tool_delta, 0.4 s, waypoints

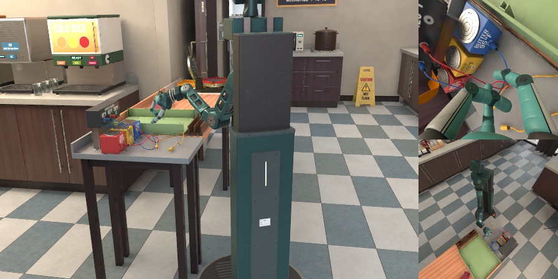R -315 524 2036, -59 80 2, 80 59 -6, 30, tips 0 30 106, 17 10 152, -17 10 152. Base. Camera 645, -1 30 95, 100 2 0

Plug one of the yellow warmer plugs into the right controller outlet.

R430574460503469463499t500500501i500500500m499500499 B500500500
